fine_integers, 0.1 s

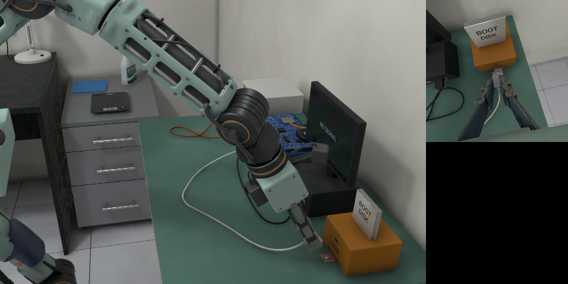R 627 -375 56, 47 -4 -88, -6 -100 2, 16. Base. Camera 272 -929 587, 26 84 -47, 96 -30 1
62727,-37498,5567,30175,-850,7553,1582,0,0,0

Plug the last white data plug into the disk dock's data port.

62904,-37666,5565,30105,-901,7536,0,-3,-1,0
